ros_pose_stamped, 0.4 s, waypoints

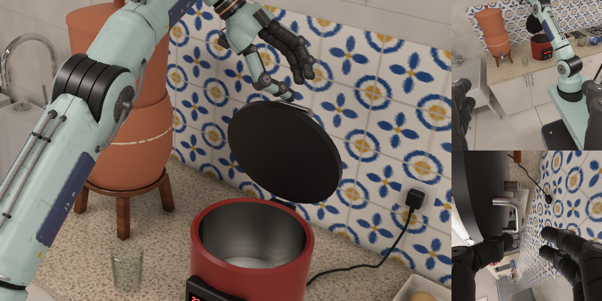R 17 -938 494, -63 -32 -71, 8 -94 34, 38, tips 0 -31 177, 15 30 178, -15 30 178. L 394 95 619, -20 -85 -48, -96 26 -6, 152, tips 0 92 177, 15 -91 178, -15 -91 178. Camera -487 -26 901, 51 -71 -48, -79 -61 6
right_pose: {position: {x: 0.0175, y: -0.9376, z: 0.4937}, orientation: {x: 0.924, y: -0.019, z: -0.338, w: 0.178}}
right_gripper: {position: 0.0380}
right_thumb: {thumb_x: 0.0000, thumb_y: -0.0306, thumb_z: 0.1765}
right_index: {index_x: 0.0152, index_y: 0.0298, index_z: 0.1782}
right_middle: {middle_x: -0.0152, middle_y: 0.0299, middle_z: 0.1781}
left_pose: {position: {x: 0.3942, y: 0.0948, z: 0.6192}, orientation: {x: 0.512, y: -0.692, z: 0.329, w: 0.389}}
left_gripper: {position: 0.1523}
left_thumb: {thumb_x: 0.0000, thumb_y: 0.0921, thumb_z: 0.1766}
left_index: {index_x: 0.0152, index_y: -0.0906, index_z: 0.1780}
left_middle: {middle_x: -0.0152, middle_y: -0.0906, middle_z: 0.1780}

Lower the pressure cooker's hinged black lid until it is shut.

right_pose: {position: {x: 0.0158, y: -0.9259, z: 0.4670}, orientation: {x: 0.931, y: -0.001, z: -0.342, w: 0.128}}
right_gripper: {position: 0.0275}
right_thumb: {thumb_x: 0.0000, thumb_y: -0.0235, thumb_z: 0.1754}
right_index: {index_x: 0.0152, index_y: 0.0239, index_z: 0.1771}
right_middle: {middle_x: -0.0152, middle_y: 0.0239, middle_z: 0.1771}
left_pose: {position: {x: 0.3940, y: 0.0955, z: 0.6192}, orientation: {x: 0.512, y: -0.692, z: 0.329, w: 0.389}}
